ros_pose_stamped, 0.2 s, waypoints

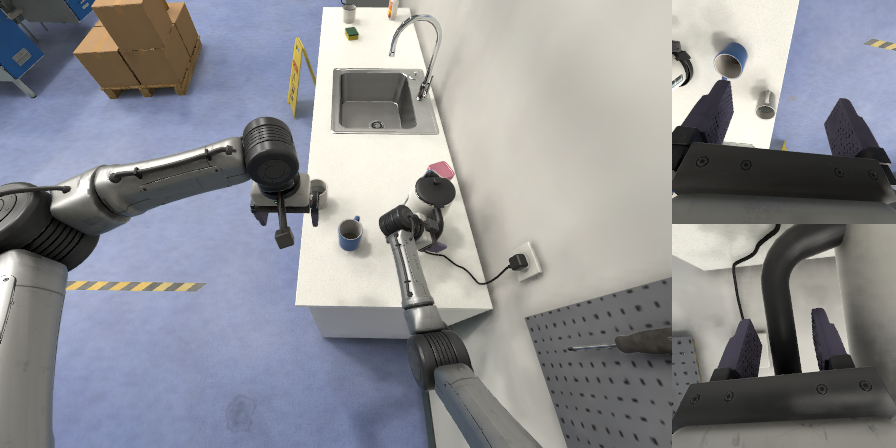R 575 -294 132, 2 -81 -59, 100 7 -6, 52. L 496 102 382, 0 0 -100, 0 100 0, 94. Camera 226 1 824, 50 1 -87, 2 -100 0
right_pose: {position: {x: 0.5755, y: -0.2938, z: 0.1323}, orientation: {x: 0.598, y: 0.661, z: -0.329, w: 0.311}}
right_gripper: {position: 0.0522}
left_pose: {position: {x: 0.4960, y: 0.1018, z: 0.3822}, orientation: {x: -0.001, y: 1.000, z: 0.000, w: 0.000}}
left_gripper: {position: 0.0940}

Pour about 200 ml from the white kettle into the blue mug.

right_pose: {position: {x: 0.5753, y: -0.2940, z: 0.1325}, orientation: {x: 0.598, y: 0.661, z: -0.329, w: 0.311}}
right_gripper: {position: 0.0122}
